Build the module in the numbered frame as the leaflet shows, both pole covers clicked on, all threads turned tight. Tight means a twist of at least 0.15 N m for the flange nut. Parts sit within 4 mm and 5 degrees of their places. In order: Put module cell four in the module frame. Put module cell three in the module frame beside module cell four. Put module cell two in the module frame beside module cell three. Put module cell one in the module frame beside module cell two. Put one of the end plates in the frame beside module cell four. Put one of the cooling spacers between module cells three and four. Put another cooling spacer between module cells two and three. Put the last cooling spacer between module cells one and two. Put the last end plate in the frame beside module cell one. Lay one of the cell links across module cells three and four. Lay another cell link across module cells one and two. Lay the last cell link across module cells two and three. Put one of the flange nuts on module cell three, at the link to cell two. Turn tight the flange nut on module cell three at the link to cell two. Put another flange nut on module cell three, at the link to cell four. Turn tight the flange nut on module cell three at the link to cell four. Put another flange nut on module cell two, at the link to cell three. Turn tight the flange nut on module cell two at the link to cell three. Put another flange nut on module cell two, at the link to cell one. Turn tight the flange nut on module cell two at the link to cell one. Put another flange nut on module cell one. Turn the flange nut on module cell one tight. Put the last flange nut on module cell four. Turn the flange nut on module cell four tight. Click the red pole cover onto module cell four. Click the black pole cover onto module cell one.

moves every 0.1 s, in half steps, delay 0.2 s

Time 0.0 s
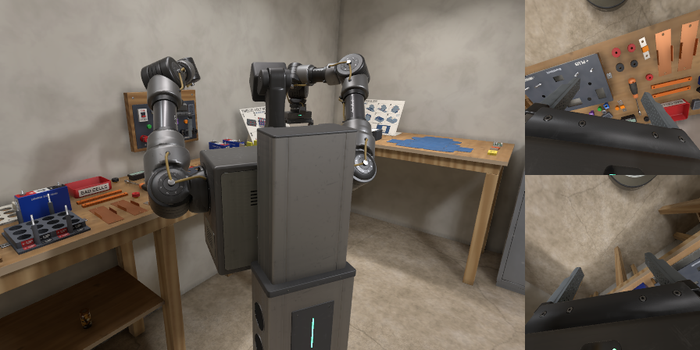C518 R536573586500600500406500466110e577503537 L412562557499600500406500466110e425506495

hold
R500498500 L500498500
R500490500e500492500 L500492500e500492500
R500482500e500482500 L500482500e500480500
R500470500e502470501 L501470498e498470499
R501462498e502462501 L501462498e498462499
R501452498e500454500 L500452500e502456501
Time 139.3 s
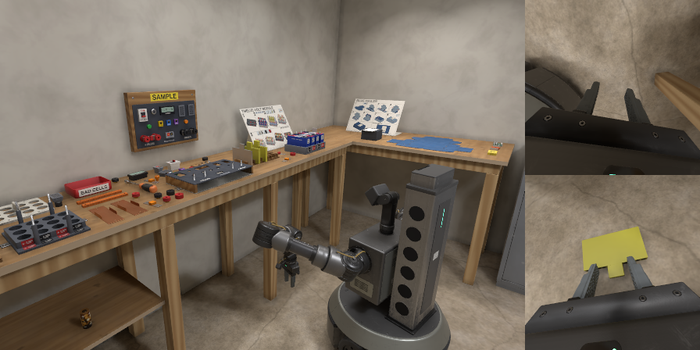C518 R655821750429571497495500600051e726723713 L534769607500600500452500588046e502672563

hold
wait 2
R500516500
R502532501
R500542500
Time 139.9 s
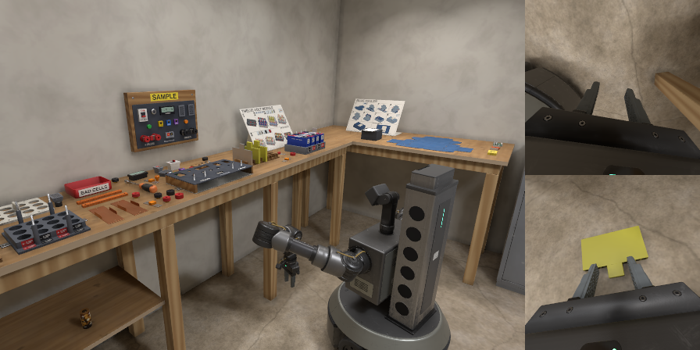C518 R655822750429571497495500600051e726723713 L534769607500600500452500588046e502672563

R499538502
R500532500
R501526498
R500516500500500500500
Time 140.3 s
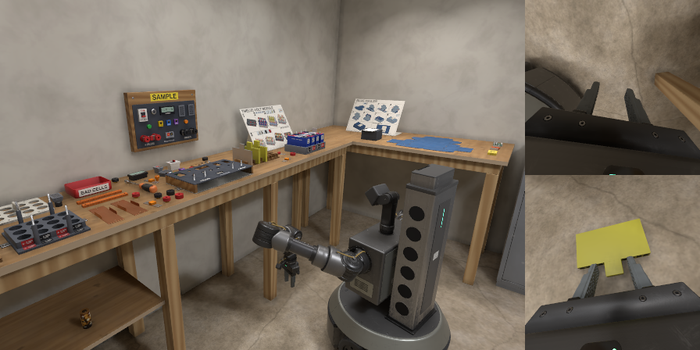C518 R655829750429571496495500600051e722729713 L534769607500600500452500588046e502672563

R500506500
hold
hold
R500500500
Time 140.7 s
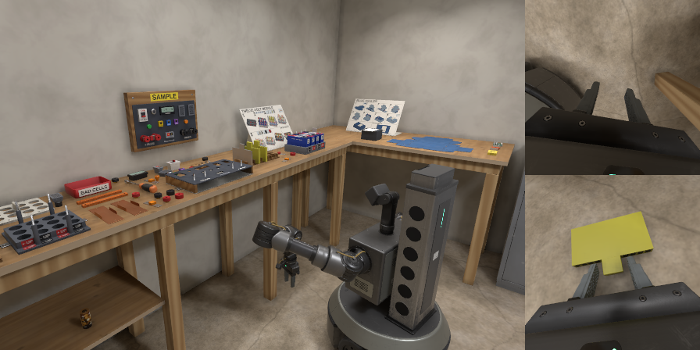C518 R656831750429571496495500600051e722731713 L534769607500600500452500588046e502672563

R500500500500500500460
R500500500500500500460
R500500500500500500460
R500500500500500500465
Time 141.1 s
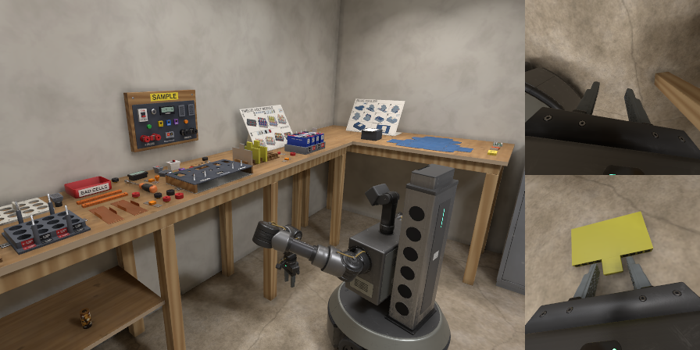C518 R656831750429571496495500600035e722731713 L534769607500600500452500588046e502672563

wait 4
R500486500
R500468500
R499444502
R500430500
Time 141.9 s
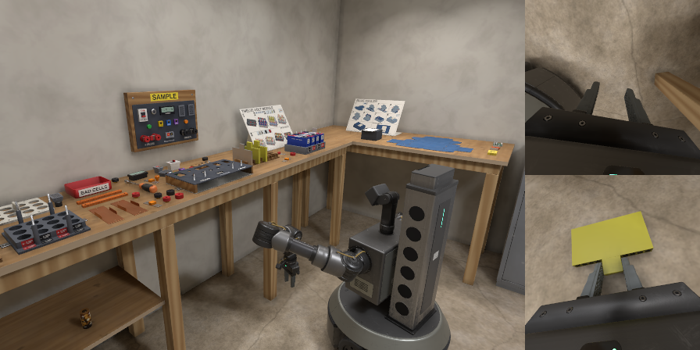C518 R656829750429571497495500600033e723729713 L534769607500600500452500588046e502672563

R501418498494504498500
R502412494487512495500
R504412491477522488500
R505420487470530484500
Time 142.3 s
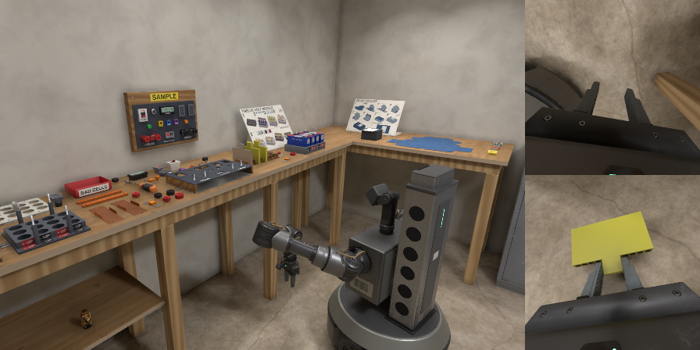C518 R656815750431572497498503600033e730718713 L534769607500600500452500588046e502672563

R506434485461538478500
R507448481454546475500e503456503
R509464478447554472500e493468508
R508476475444558469500e481476510
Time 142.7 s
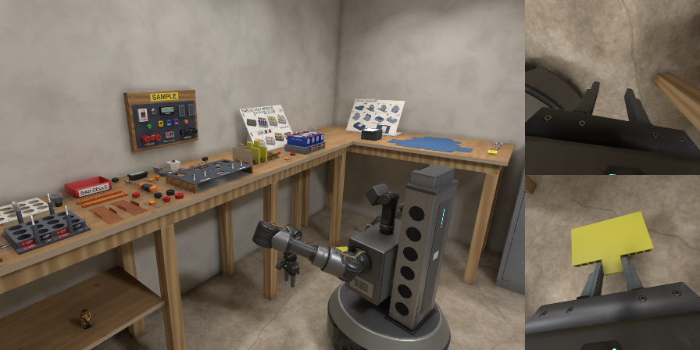C518 R657803747438578495520522596033e734708712 L534769607500600500452500588046e501672563

R509488471440560467500e473486515
R508492469438564467500e465488518
R510498470437564464500e458496518
R506500468437564464500
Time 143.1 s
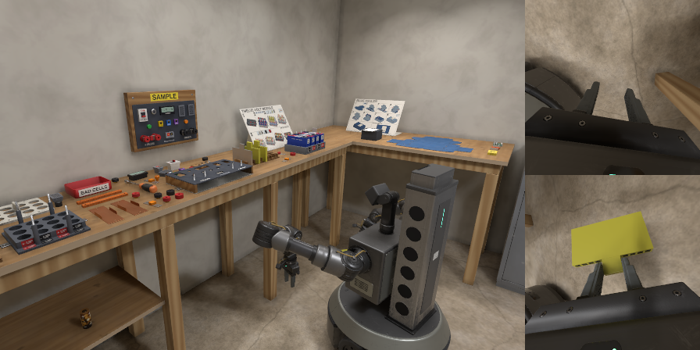C518 R659798741453587483564547561033e730704714 L534769607500600500452500588046e501671563

R506502468437564464500
R506500468437566464500
R506506468438564467500
R506510470440562467500
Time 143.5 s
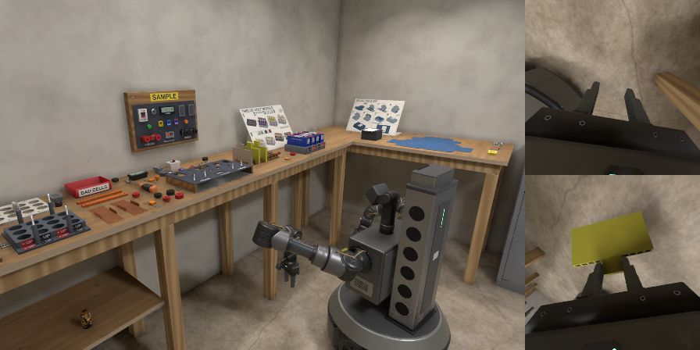C518 R660798735463586464590542507033e722706717 L534769607500600500452500588046e501672563

R505514472444556469500
R501516475449552471500
R500518478458542477500
R502520484468534483500
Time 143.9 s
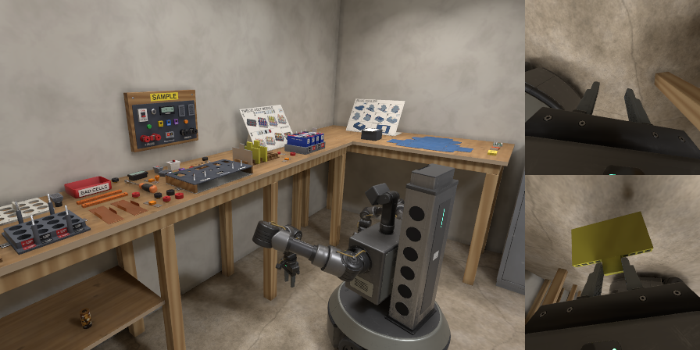C518 R661800730463578449591520464033e715712719 L534769607500600500452500588046e501672563

R500518489478522489500
R502516494490512494500
hold
hold
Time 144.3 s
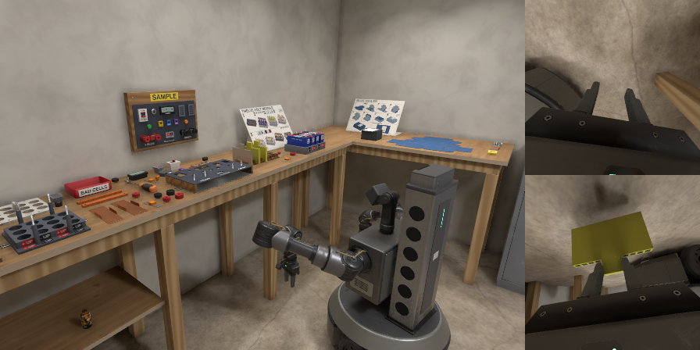C518 R661804727459571442582501443033e713717719 L534769607500600500452500588046e501672563

R500500500500500500500
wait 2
R500510500
R500518500
R500526500
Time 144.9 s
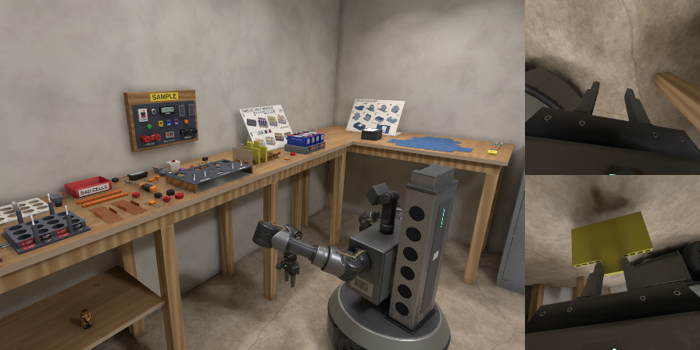C518 R661805727459571442582500443033e712717719 L534769607500600500452500588046e501672563

R499522502
R500516500
hold
hold
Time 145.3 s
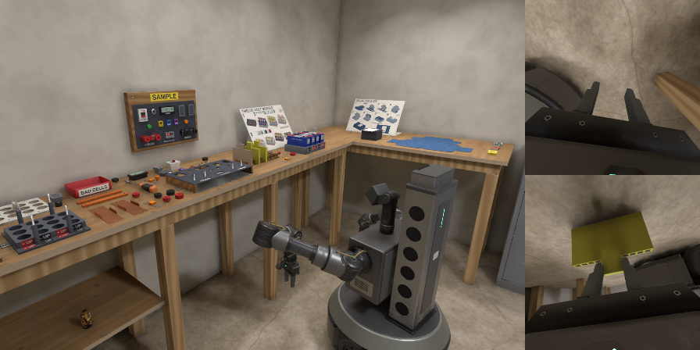C518 R661810727460571442582500443033e710720719 L534769607500600500452500588046e501672563

hold
R500502500
hold
R500502500500500500515
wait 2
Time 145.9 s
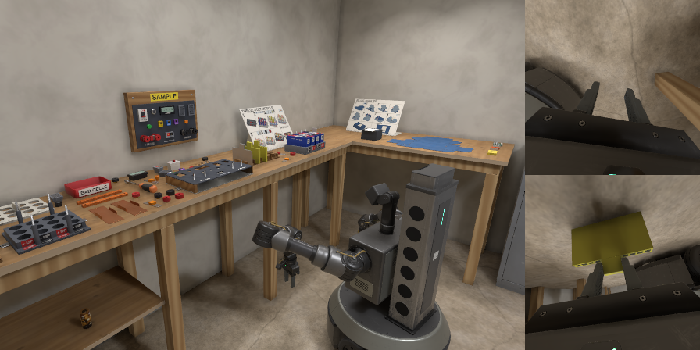C518 R661810727460571442582500443037e710720719 L534769607500600500452500588046e501672563

hold
R500498500503500499500
R500494500509500493500
R500488500518500488500
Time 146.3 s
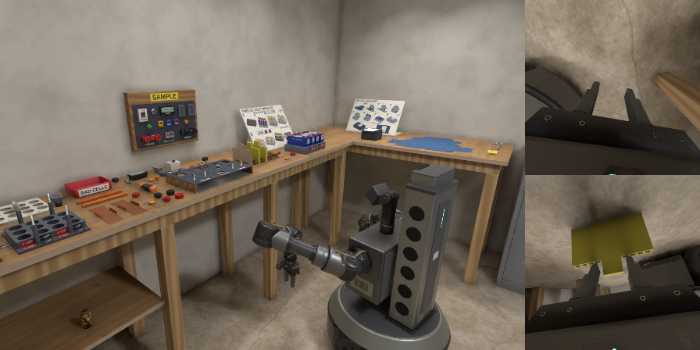C518 R661810727460571442582500443048e710720719 L534769607500600500452500588046e501672563

R500484500523500486500
R500484500524500484500
R499484502524500484500
R499484502524500484500
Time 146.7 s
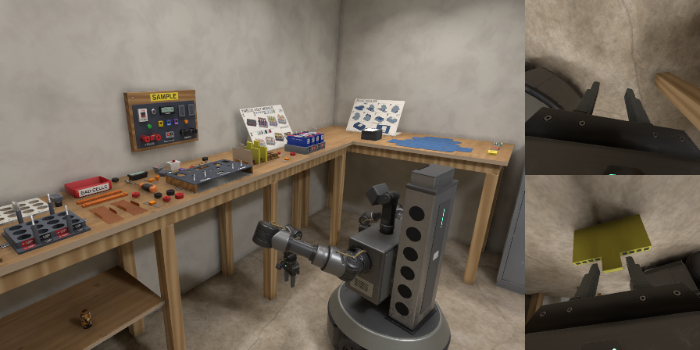C518 R661808727467581452582500443048e717716718 L534769607500600500452500588046e501672563

R500486500524500484500
R500486500524500484500
R500486500525500482500
R500486500525500482500e499476502
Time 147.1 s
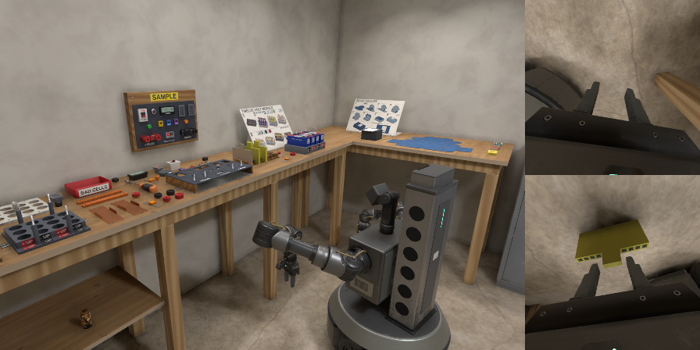C518 R661805727476591466582500443048e721712717 L534769607500600500452500588046e501672563

R500486500524500484500
R500486500524496484497
R501490498518478488497
R501494498511454494500
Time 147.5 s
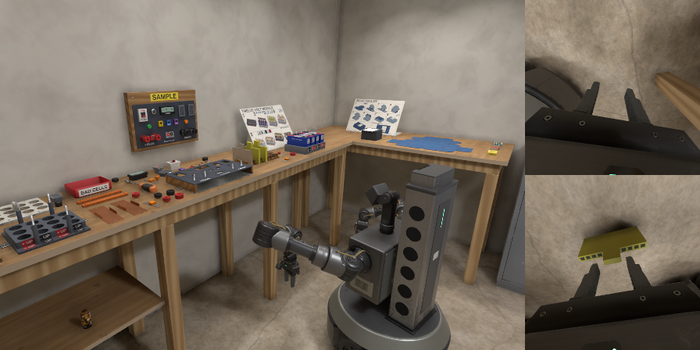C518 R661802727488598483583500444045e721708718 L534769607500600500452500588046e501672563

R501494498508432497500
R501494498510418497496
R501494498512412498500
R500494500511410500497e475482507
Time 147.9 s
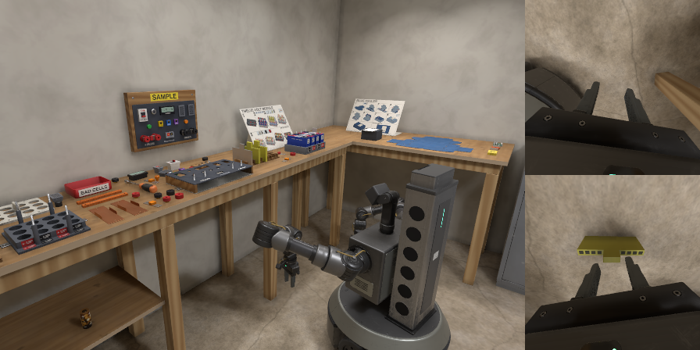C518 R661801727498599486599500486041e715706719 L534769607500600500452500588046e501672563

R500492500511410500500
R498492499512408503500
R498492499510410506500
R498494499509414506496
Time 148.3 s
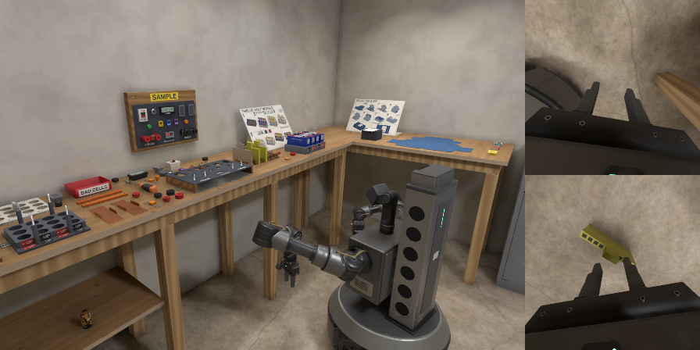C518 R661800727503600493592500538038e712703720 L534769607500600500452500588046e501672563

R497494501507426505500
R498496499505440504500e506488500
R498498499502466505500
R498498499501486503500
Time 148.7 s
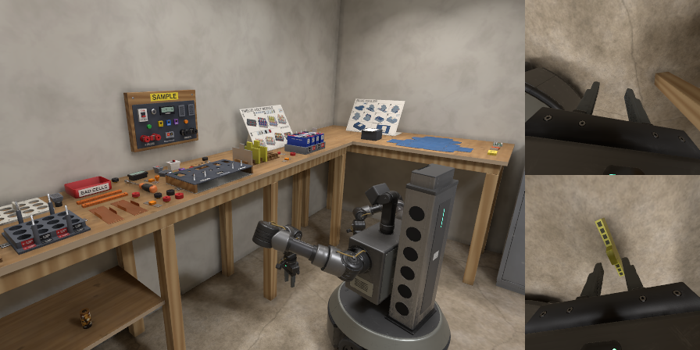C518 R661799727501600500559500581034e713702720 L534769607500600500452500588046e501672563

hold
hold
hold
R500518500500500500500
R500536500
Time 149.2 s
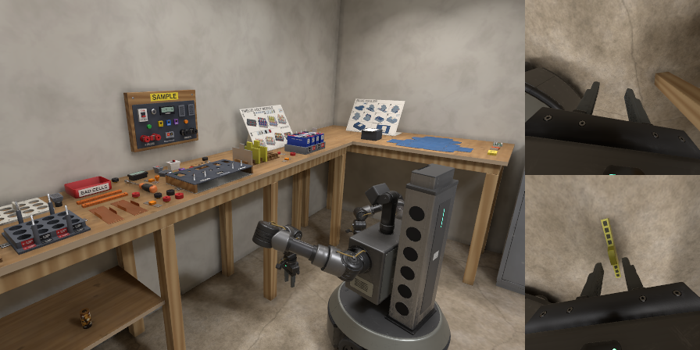C518 R661799727500600500557500582034e714701720 L534769607500600500452500588046e501672563

R501550498500498500500
R500548500
R500544500
R502538501
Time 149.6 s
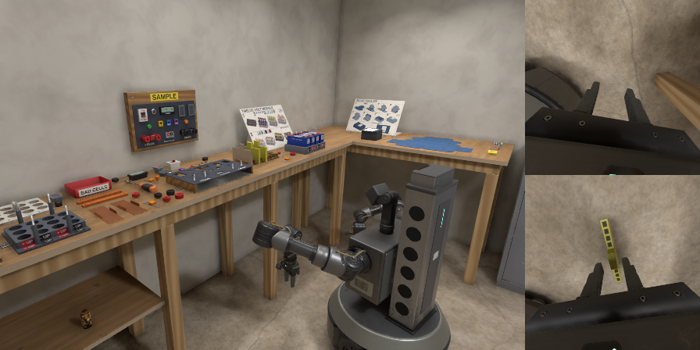C518 R661805727500600500556500583034e712705720 L534769607500600500452500588046e501672563

R500524500
hold
hold
R500498500500500500466
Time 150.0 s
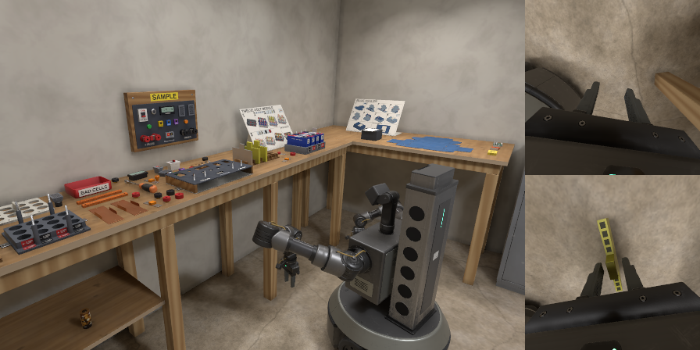C518 R661812727500600500556500583034e711708721 L534769607500600500452500588046e501672563

hold
hold
R500500500
hold
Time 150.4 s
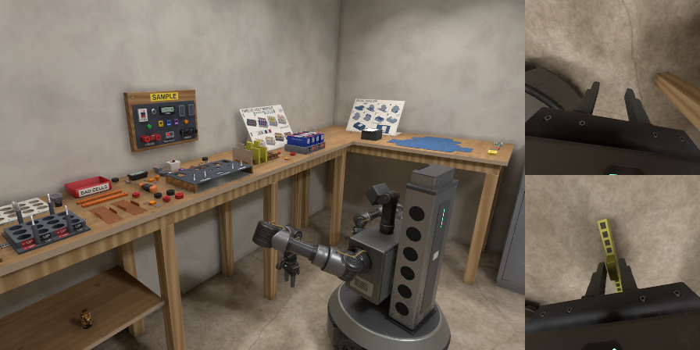C518 R661811727500600500556500583014e711708721 L534769607500600500452500588046e501672563

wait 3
R500476500
R500450500
R499422502
R500408500
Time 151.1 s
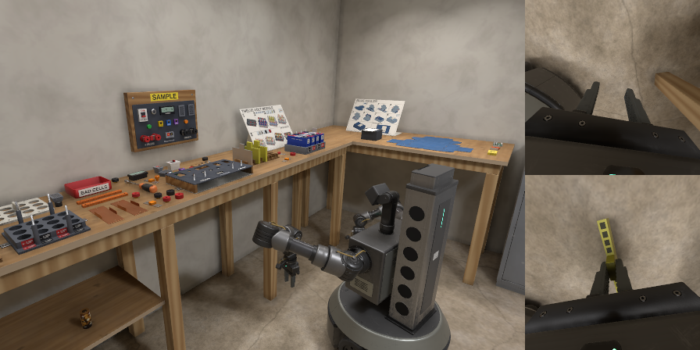C518 R661807727500600500556500583013e712706720 L534769607500600500452500588046e501672563

R500392500e524444494
R500380500500500500500e518432492
R500376500e513418490
R500376500e508406486
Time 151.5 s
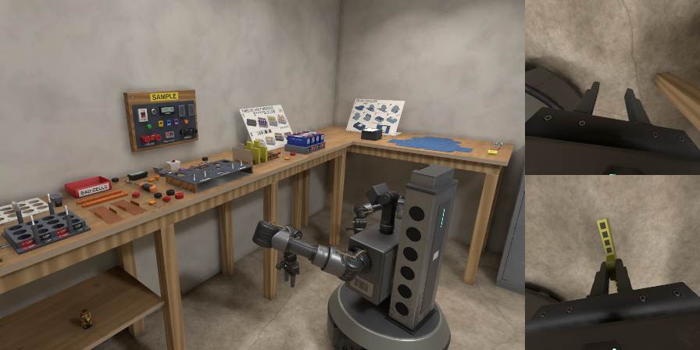C518 R661788727500600500556500583013e716696719 L534769607500600500452500588046e501672563

R500376500e506402481
R500380500e504408478
R500396500e504424478
R500422500e501438481
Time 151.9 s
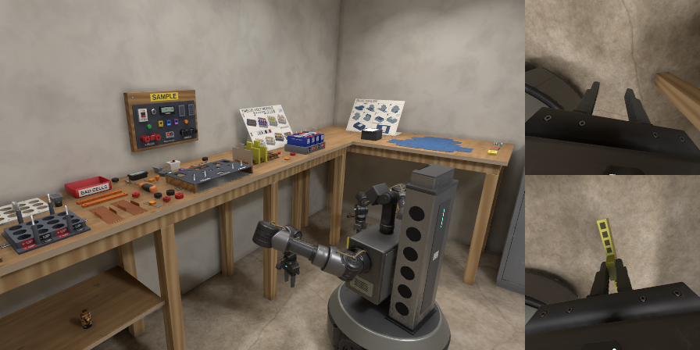C518 R661764727500600500556500583013e718678716 L534769607500600500452500588046e501672563

R500454500e499462487
Re498484495
hold
hold
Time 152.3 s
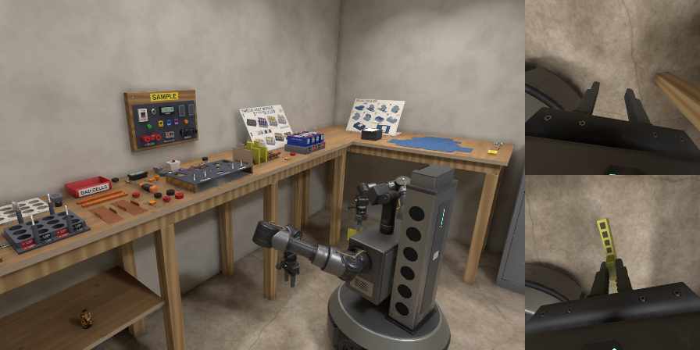C518 R661754727500600500556500583013e718670713 L534769607500600500452500588046e501672563

hold
R500498500
R500494500e501492498 L500494500e500494500
R500486500e501484498 L500486500e500486500
R500478500e500476500 L500478500e500478500
R500472500e500470500 L501472498e500472500
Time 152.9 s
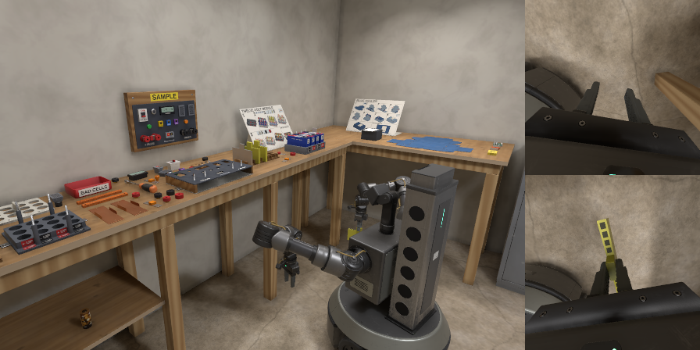C518 R661753727500600500556500583013e718669713 L534768607500600500452500588046e502670563

R500464500e500464500 L501466498e500464500
R500458500e500458500 L500458500e500458500
R500450500e500454500 L500450500e501452498
R500446500e501452498 L500446500e501450496
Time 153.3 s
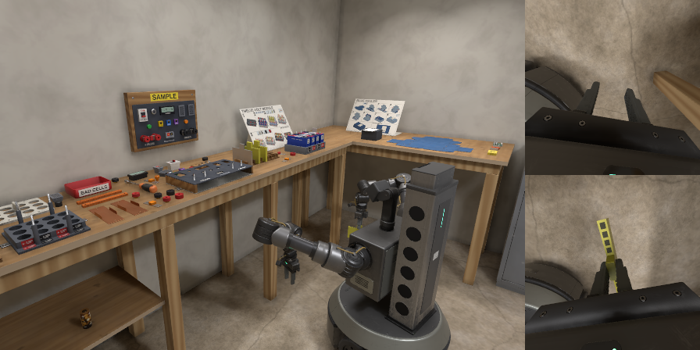C518 R661747727500600500556500583013e718662713 L534762607500600500452500588046e502664563

R500446500e501452498 L500448500e501452496
R500452500e501454498 L500454500e501456498
R500456500e500458500 L500458500e500458500
R500456500e500458500 L500458500e500458500
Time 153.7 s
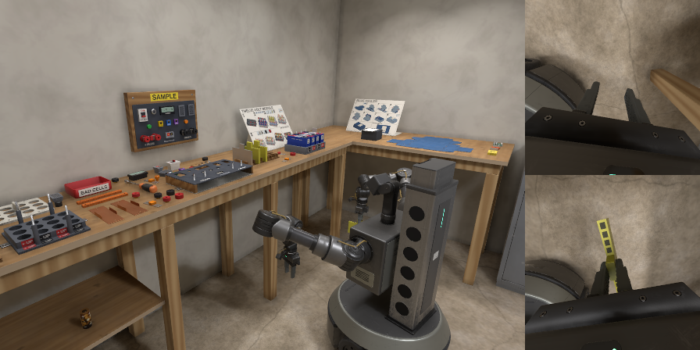C518 R661736727500600500556500583013e718653713 L534751607500600500452500588046e502655562

R500458500e500458500 L500458500e500458500
R500460500e500458500 L500460500e499460502
R500458500e500458500 L500458500e500458500
R500456500e500458500 L500458500e500458500
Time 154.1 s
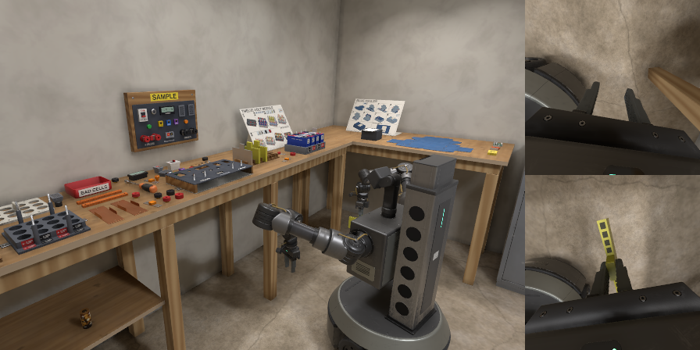C518 R661728727500600500556500583013e718645713 L534743607500600500452500588046e502647562

R500456500e500458500 L500456500e500456500
R500458500e500458500 L500458500e500458500
R500458500e500458500 L500458500e500458500
R500456500e500456500 L500458500e500458500
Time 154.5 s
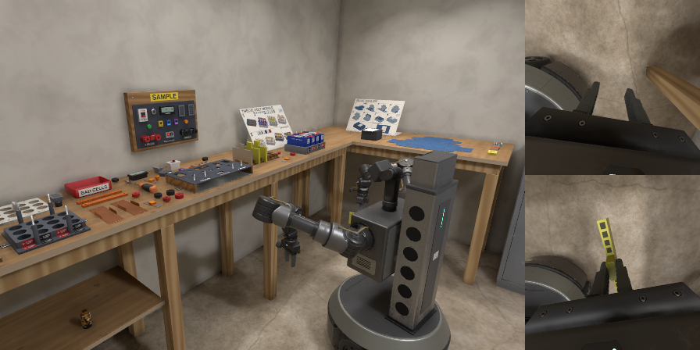C518 R661721727500600500556500583013e718637713 L534736607500600500452500588046e502638562

R500454500e500456500 L500456500e500456500
R500454500e500456500 L500456500e500456500
R500458500e500458500 L500458500e500458500
R500460500e500460500 L501460498e500460500
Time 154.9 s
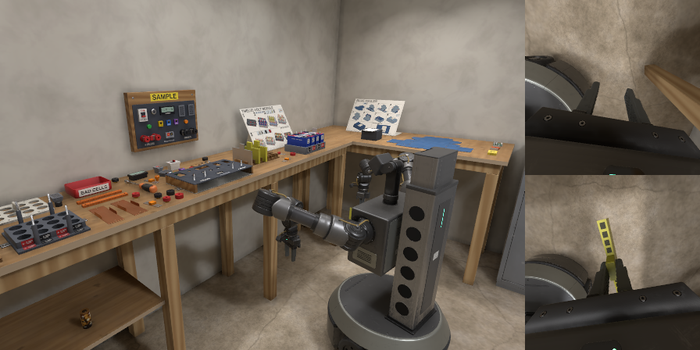C518 R661713727500600500556500583013e718629713 L534728607500600500452500588046e502630562

R500462500e500460500 L500462500e500460500
R500460500e500460500 L500462500e499462502
R500458500e500458500 L500460500e499460502
R500456500e502458501 L500456500e498458499
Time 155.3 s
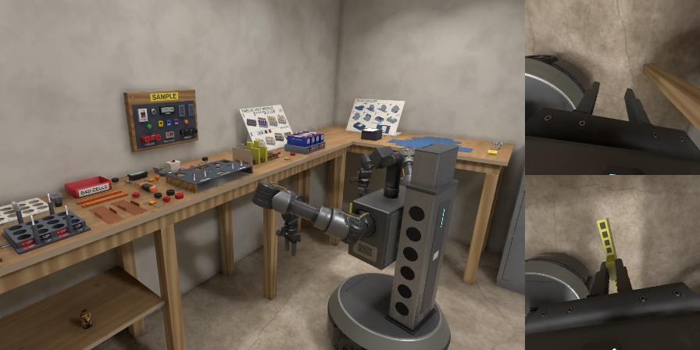C518 R661705727500600500556500583013e718621713 L534720607500600500452500588046e502622563

R501454498e500456500 L500454500e500454500
R501456498e500456500 L500456500e500456500
R500456500e500454500 L500456500e500456500
R500456500e500454500 L500456500e500456500
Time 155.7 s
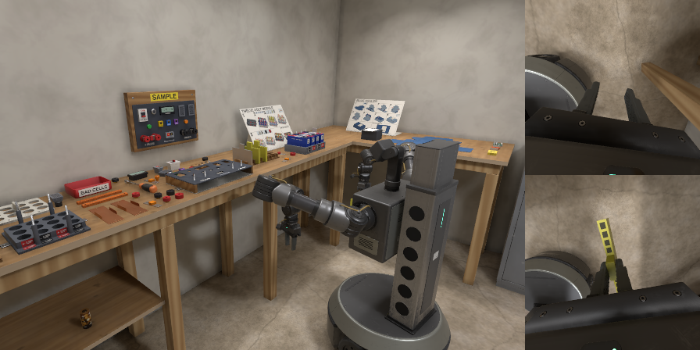C518 R661697727500600500556500583013e718613713 L534712607500600500452500588046e502614563

R500452500e500454500 L501452498e501454498
R500452500e500454500 L501454498e500454500
R500450500e500452500 L500452500e500452500
R500454500e500454500 L500456500e499454502
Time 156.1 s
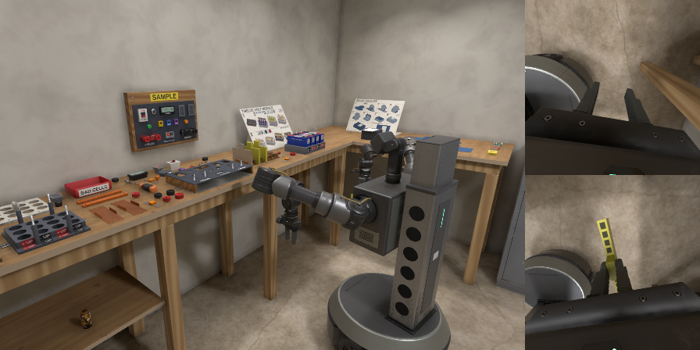C518 R661687727500600500556500583013e718604713 L534702607500600500452500588046e502605562

R500454500e500454500 L500454500e500454500
R500454500e500456500 L500456500e500456500
R500454500e500454500 L500454500e500454500
R498454499e500454500 L500454500e500454500
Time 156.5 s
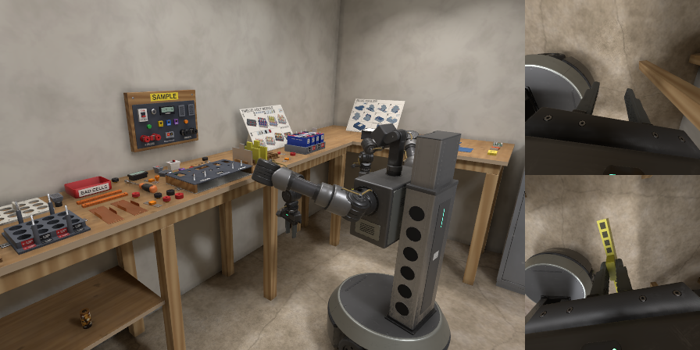C518 R661679727500600500556500583013e718595713 L534694607500600500452500588046e502597562

R500456500e500456500 L500456500e500456500
R500456500e500456500 L500456500e500458500
R500456500e500456500 L500456500e500456500
R500454500e500454500 L500456500e500456500
